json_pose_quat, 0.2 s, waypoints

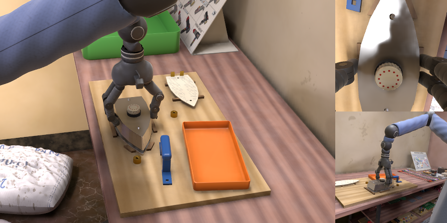R 598 -96 69, 0 1 -100, -99 14 0, 88, tips 0 -60 177, 15 49 178, -15 52 178. Base. Camera 220 -1218 830, 34 78 -53, 93 -38 3
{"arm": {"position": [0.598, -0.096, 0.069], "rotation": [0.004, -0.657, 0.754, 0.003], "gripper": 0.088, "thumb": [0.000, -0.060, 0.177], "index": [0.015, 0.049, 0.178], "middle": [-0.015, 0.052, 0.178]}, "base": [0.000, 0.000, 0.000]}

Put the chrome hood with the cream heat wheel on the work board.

{"arm": {"position": [0.598, -0.096, 0.071], "gripper": 0.074, "thumb": [0.000, -0.044, 0.176], "index": [0.015, 0.036, 0.177], "middle": [-0.015, 0.038, 0.177]}}
